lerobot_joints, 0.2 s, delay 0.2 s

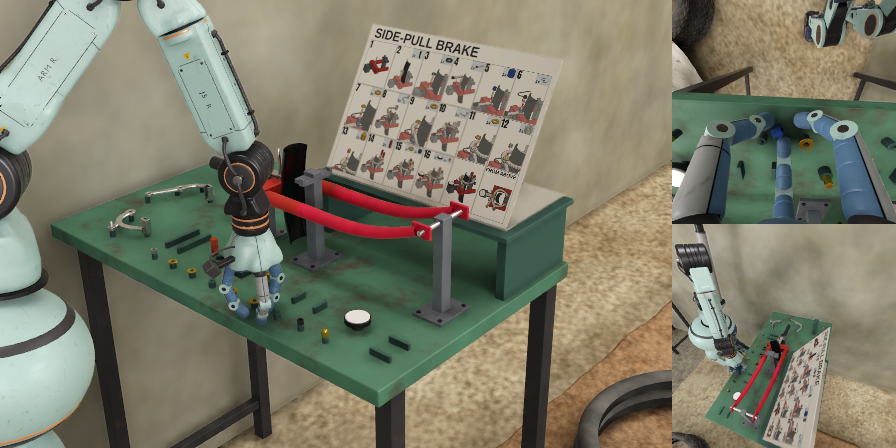R joints 52 27 128 21 20 -121, 200 -305 15, 0 0 -100, 65 76 0, 27, tips 0 -22 146, 19 11 146, -19 11 146. Torso joints 245. Base. Camera -912 -1121 826, 78 46 -43, 50 -87 -3
{"j1.pos": 52.4, "j2.pos": 27.5, "j3.pos": 128.0, "j4.pos": 21.1, "j5.pos": 20.2, "j6.pos": -121.4, "grip.pos": 19, "thumb_x.pos": 0.0, "thumb_y.pos": -21.7, "thumb_z.pos": 146.3, "index_x.pos": 18.8, "index_y.pos": 11.0, "index_z.pos": 146.4, "middle_x.pos": -18.6, "middle_y.pos": 10.7, "middle_z.pos": 146.3, "t1.pos": 244.7, "forward.pos": 0.0, "left.pos": 0.0, "turn_left.pos": 0.0}

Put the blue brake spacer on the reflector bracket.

{"j1.pos": 52.4, "j2.pos": 27.5, "j3.pos": 128.0, "j4.pos": 21.1, "j5.pos": 20.1, "j6.pos": -121.4, "grip.pos": 10, "thumb_x.pos": 0.0, "thumb_y.pos": -14.8, "thumb_z.pos": 146.3, "index_x.pos": 12.5, "index_y.pos": 7.8, "index_z.pos": 146.4, "middle_x.pos": -12.4, "middle_y.pos": 7.5, "middle_z.pos": 146.4, "t1.pos": 244.7, "forward.pos": 0.0, "left.pos": 0.0, "turn_left.pos": 0.0}
